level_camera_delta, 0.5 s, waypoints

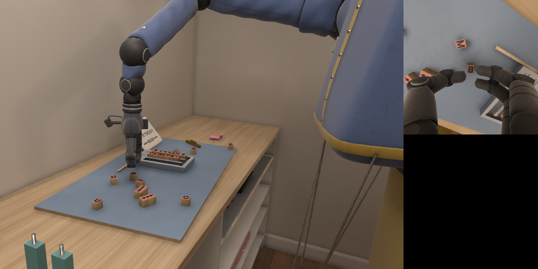R -211 386 948, 0 100 -1, -14 1 99, 18, tips 0 -21 158, 15 19 160, -15 20 161. Base. Camera 455, 1 28 96, 100 -5 0

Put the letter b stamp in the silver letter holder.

R501535502501498500499t500500500i500500500m500500500 B500500500
